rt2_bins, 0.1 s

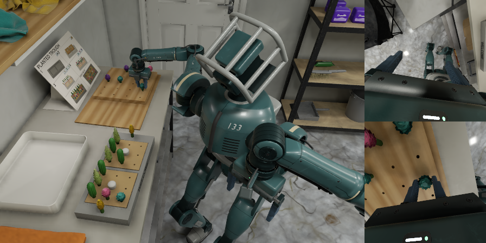R -45 -672 70, -15 -9 -98, -49 87 0, 34. L 319 259 352, 0 0 -100, 0 -100 0, 110. Base. Camera 727 416 960, -54 -53 -66, -71 70 2

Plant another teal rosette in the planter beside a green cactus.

0 128 128 133 128 128 130 255 128 128 128 128 128 128 0 128 128 128
